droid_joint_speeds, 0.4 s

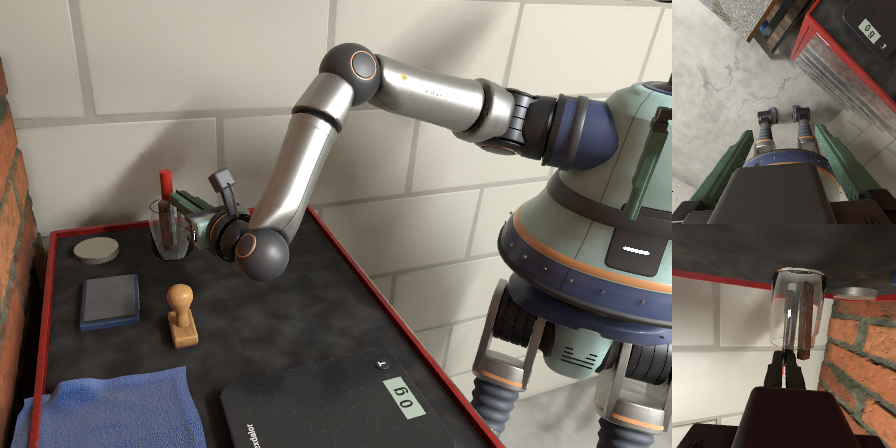R joints -62 133 12 77 -116 105 138, 349 -667 103, -46 -89 -6, 89 -46 -1, 4. L joints 126 8 -87 84 -55 101 -99, 347 -19 240, 0 0 -100, 0 -100 0, 80. Torso joints 362. Camera 955 -184 473, -83 -30 -47, -38 92 7

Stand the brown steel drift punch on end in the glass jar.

[-0.03, 0.01, 0.01, -0.02, 0.01, -0.01, 0.01, 0.83, 0.00, 0.00, 0.00, 0.00, 0.00, 0.00, 0.00, 0.00, 0.000]
